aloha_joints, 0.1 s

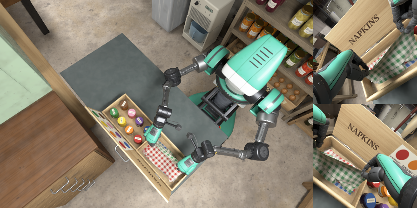R joints 100 21 -50 68 53 -79 28, 736 -83 142, 7 15 -99, 98 18 10, 0, tips 15 43 125, 16 57 125, 7 45 62, -10 43 56, -22 42 51. L joints 105 26 -63 76 54 -80 37, 718 98 135, 9 -2 -100, -99 11 -9, 0, tips 12 -36 124, 18 -48 125, 6 -45 63, -10 -43 56, -22 -42 51. Torso joints 113. Base. Camera 914 44 1264, -29 -24 -93, -73 68 5
[1.830, 0.460, -1.094, 1.326, 0.949, -1.404, 0.642, 0.00, 0.012, -0.036, 0.124, 0.018, -0.048, 0.125, 0.006, -0.045, 0.063, -0.010, -0.043, 0.056, -0.022, -0.042, 0.051, 1.738, 0.362, -0.876, 1.192, 0.929, -1.375, 0.483, 0.00, 0.015, 0.043, 0.125, 0.016, 0.057, 0.125, 0.007, 0.045, 0.062, -0.010, 0.043, 0.056, -0.022, 0.042, 0.051, 0.113, 0.000, 0.000, 0.000]

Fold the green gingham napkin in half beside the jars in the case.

[1.829, 0.458, -1.095, 1.319, 0.947, -1.399, 0.639, 0.00, 0.016, -0.047, 0.121, 0.019, -0.037, 0.119, 0.006, -0.045, 0.063, -0.011, -0.043, 0.056, -0.022, -0.042, 0.051, 1.738, 0.354, -0.878, 1.171, 0.925, -1.362, 0.473, 0.00, 0.016, 0.053, 0.120, 0.017, 0.048, 0.122, 0.007, 0.045, 0.062, -0.010, 0.044, 0.056, -0.021, 0.042, 0.051, 0.113, 0.000, 0.000, 0.000]
